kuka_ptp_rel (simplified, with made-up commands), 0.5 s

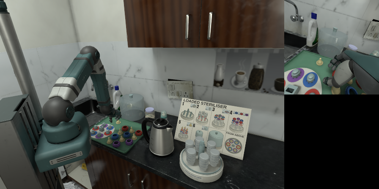R joints -54 54 120 -39 38, 341 440 108, -17 40 -90, 91 41 1, 34, tips 15 22 125, 24 71 125, 6 71 125. Torso joints 805. Base. Camera 164 -662 752, 33 86 -38, 92 -38 -7

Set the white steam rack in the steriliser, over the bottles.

PTP_REL {A1 -10.09, A2 4.22, A3 -1.95, A4 -2.57, A5 1.92}
GRIP(33.7)
